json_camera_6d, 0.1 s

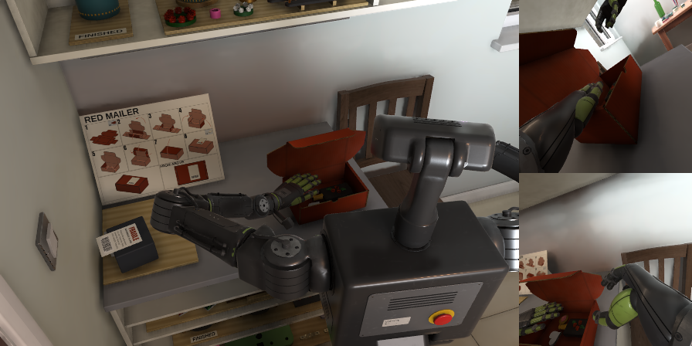R 410 -87 1287, -79 41 45, -9 -81 58, 50, tips 15 15 125, 23 79 126, 6 79 125, -10 40 67, -22 39 60. L 133 107 1377, 36 43 82, -61 78 -14, 27, tips 49 -106 74, 27 -143 97, 4 -153 102, -17 -145 97, -40 -124 84. Base. Camera 1794, -3 -75 -66
{"right": {"position": [0.410, -0.087, 1.287], "rotation": [-0.601, -0.417, -0.681, -0.089, -0.813, 0.576], "gripper": 0.050, "thumb": [0.015, 0.015, 0.125], "index": [0.023, 0.079, 0.126], "middle": [0.006, 0.079, 0.125], "ring": [-0.010, 0.040, 0.067], "little": [-0.022, 0.039, 0.060]}, "left": {"position": [0.133, 0.107, 1.377], "rotation": [0.704, 0.451, -0.548, -0.610, 0.780, -0.141], "gripper": 0.027, "thumb": [0.049, -0.106, 0.074], "index": [0.027, -0.143, 0.097], "middle": [0.004, -0.153, 0.102], "ring": [-0.017, -0.145, 0.097], "little": [-0.040, -0.124, 0.084]}, "base": [0.000, 0.000, 0.000]}

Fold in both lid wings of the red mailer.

{"right": {"position": [0.432, -0.094, 1.303], "rotation": [-0.560, -0.548, -0.622, -0.058, -0.723, 0.689], "gripper": 0.049, "thumb": [0.015, 0.014, 0.125], "index": [0.023, 0.079, 0.126], "middle": [0.006, 0.079, 0.126], "ring": [-0.010, 0.040, 0.067], "little": [-0.021, 0.039, 0.059]}, "left": {"position": [0.134, 0.121, 1.384], "rotation": [0.702, 0.459, -0.544, -0.611, 0.781, -0.130], "gripper": 0.028, "thumb": [0.050, -0.106, 0.074], "index": [0.026, -0.143, 0.097], "middle": [0.004, -0.153, 0.102], "ring": [-0.017, -0.145, 0.097], "little": [-0.040, -0.124, 0.085]}, "base": [0.000, 0.000, 0.000]}
